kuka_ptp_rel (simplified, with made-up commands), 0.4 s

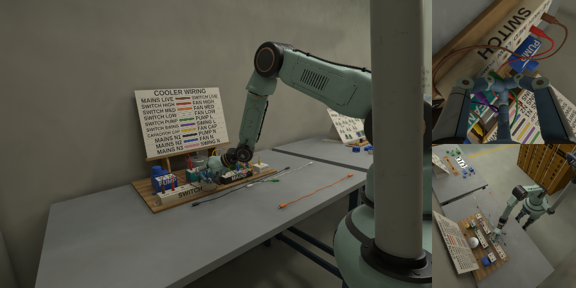R joints -3 51 104 142 44 -166, 647 139 880, 73 47 -50, 43 27 86, 0, tips 0 -7 130, 8 3 135, -8 3 134. Torso joints 299. Base. Camera -175 567 1227, 82 -53 -22, -55 -83 -6

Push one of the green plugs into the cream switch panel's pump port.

PTP_REL {A1 -0.13, A2 0.84, A3 -0.43, A4 0.43, A5 0.27, A6 -0.44}
GRIP(5.0)
